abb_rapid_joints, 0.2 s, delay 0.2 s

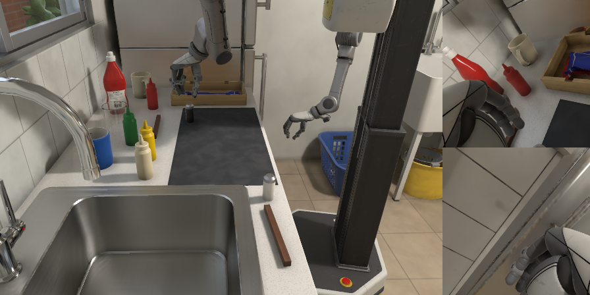R joints -19 41 -64 69 -95 -46 150, 179 -300 662, 26 0 -97, 97 1 26, 15, tips 16 35 135, 25 66 135, 7 66 135, -11 66 131. L joints 85 59 -129 120 2 -38 114, 560 172 1025, 0 0 -100, -92 39 0, 42, tips 14 -22 134, 26 -80 135, 7 -80 136, -11 -43 71. Torso joints 923. Base. Camera 252 1232 1400, 16 -87 -47, -98 -18 0
T_ROB_R: MoveAbsJ [-19.1,41.4,-64.2,68.8,-94.9,-46.3,149.7], vmax, fine, tool0;
T_ROB_R: g_MoveTo 14.7;
T_ROB_R: Set_thumb [16.0,35.2,134.6];
T_ROB_R: Set_index [25.0,66.0,134.9];
T_ROB_R: Set_middle [6.6,66.3,135.0];
T_ROB_R: Set_ring [-11.2,66.3,131.4];
T_ROB_L: MoveAbsJ [85.4,58.6,-129.0,119.7,2.4,-38.3,113.6], vmax, fine, tool0;
T_ROB_L: g_MoveTo 42.2;
T_ROB_L: Set_thumb [13.8,-21.5,133.9];
T_ROB_L: Set_index [25.9,-79.8,135.5];
T_ROB_L: Set_middle [6.6,-80.0,135.6];
T_ROB_L: Set_ring [-10.8,-43.4,71.1];
Set_torso [923.0];
Set_base [0.0,0.0,0.0];

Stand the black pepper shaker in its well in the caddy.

T_ROB_R: MoveAbsJ [-19.1,41.4,-64.2,68.9,-94.8,-46.3,149.6], vmax, fine, tool0;
T_ROB_R: g_MoveTo 15.0;
T_ROB_R: Set_thumb [16.2,35.3,134.4];
T_ROB_R: Set_middle [6.3,65.9,135.4];
T_ROB_R: Set_ring [-11.2,65.5,131.5];
T_ROB_L: MoveAbsJ [80.6,57.7,-125.5,118.2,2.3,-39.7,111.4], vmax, fine, tool0;
T_ROB_L: Set_thumb [13.9,-21.5,133.9];
T_ROB_L: Set_ring [-10.9,-44.2,70.5];
Set_base [-0.1,0.0,0.0];
